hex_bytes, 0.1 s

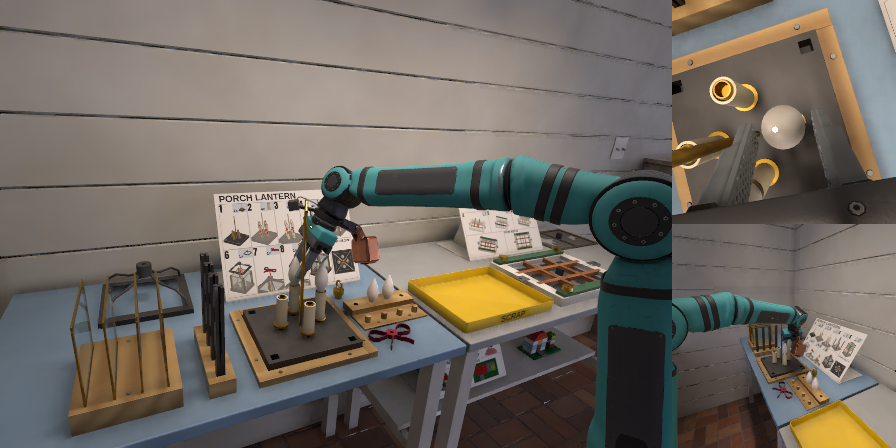R -62 401 850, -43 89 -17, -38 0 93, 42. Base. Camera 555, 2 31 95, 100 -7 0

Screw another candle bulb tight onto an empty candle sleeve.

7DF80B70B8488017749F2800800800
